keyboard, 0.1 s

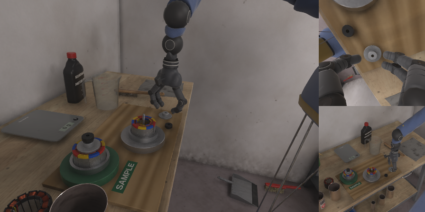R 53 351 711, 0 100 0, -76 0 65, 53, tips 0 -38 162, 15 37 164, -15 37 163. Camera 399, 3 43 90, 100 -7 0

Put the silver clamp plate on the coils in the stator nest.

> a1 f8
